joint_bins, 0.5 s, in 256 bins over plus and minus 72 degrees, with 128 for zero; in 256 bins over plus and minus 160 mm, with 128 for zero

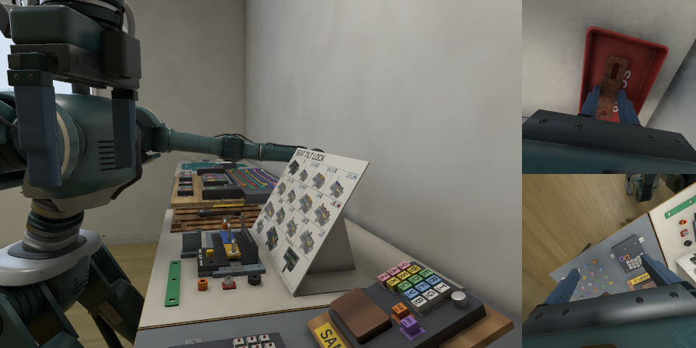R joints 10 121 3 102 123 -96 12, 333 -448 297, 0 0 -100, 0 100 0, 110. L joints 79 34 -78 32 79 -83 -75, 618 429 17, 4 2 -100, 95 31 5, 31. Torso joints 344. Base. Camera 519 -736 332, -9 99 -15, 100 9 1

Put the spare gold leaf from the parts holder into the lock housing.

129 128 128 128 128 128 128 255 129 129 128 130 128 127 129 107 128 128 128 128
